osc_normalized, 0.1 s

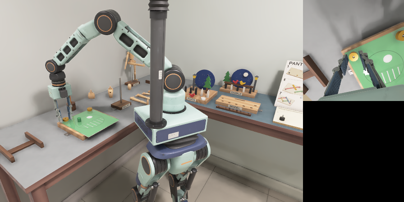R 338 472 939, 0 0 -100, 34 -94 0, 40. Base. Camera -697 452 1438, 83 -40 -40, -43 -90 1

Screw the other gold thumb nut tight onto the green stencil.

[0.004, -0.001, 0.000, -0.003, 0.004, 0.321, 0.42, 0.000, 0.000, 0.000]
